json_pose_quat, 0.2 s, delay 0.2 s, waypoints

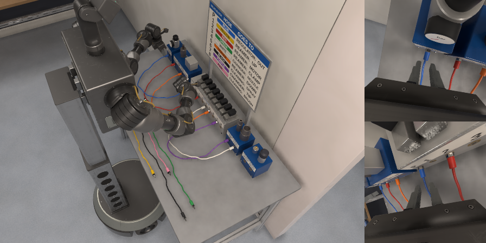R 507 149 87, 35 45 -82, -5 -87 -50, 23. L 522 503 88, 27 0 -96, 6 -100 1, 23. Base. Camera -49 -907 1437, 26 52 -82, 89 -45 0
{"right": {"position": [0.507, 0.149, 0.087], "rotation": [0.249, -0.952, 0.069, -0.164], "gripper": 0.023}, "left": {"position": [0.522, 0.503, 0.088], "rotation": [0.003, 0.990, 0.031, 0.138], "gripper": 0.023}, "base": [0.000, 0.000, 0.000]}

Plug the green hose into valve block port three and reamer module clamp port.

{"right": {"position": [0.448, 0.066, 0.092], "rotation": [0.164, -0.951, 0.180, -0.191], "gripper": 0.025}, "left": {"position": [0.467, 0.481, 0.097], "rotation": [-0.051, 0.979, 0.144, 0.134], "gripper": 0.025}}
